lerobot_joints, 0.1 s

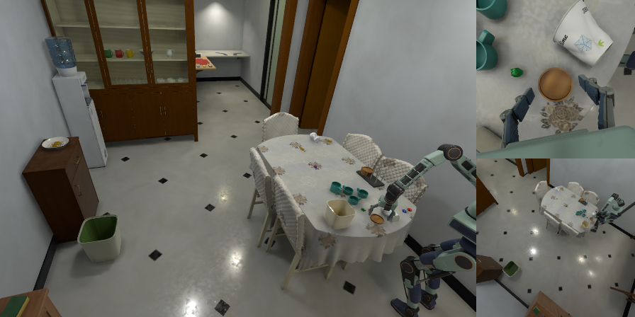R joints -30 52 30 98 -50 49 139, 379 363 814, 13 -16 -98, -76 -65 1, 107. Torso joints 366. Base. Camera -237 1845 2031, 73 -41 -55, -45 -89 6
{"j1.pos": -30.1, "j2.pos": 52.4, "j3.pos": 30.4, "j4.pos": 98.2, "j5.pos": -49.9, "j6.pos": 48.8, "j7.pos": 138.8, "grip.pos": 77, "t1.pos": 366.3, "forward.pos": 0.0, "left.pos": 0.0, "turn_left.pos": 0.0}

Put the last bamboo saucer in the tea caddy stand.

{"j1.pos": -30.2, "j2.pos": 54.5, "j3.pos": 30.1, "j4.pos": 97.9, "j5.pos": -52.5, "j6.pos": 47.4, "j7.pos": 140.8, "grip.pos": 60, "t1.pos": 365.4, "forward.pos": -0.2, "left.pos": 0.2, "turn_left.pos": 0.0}
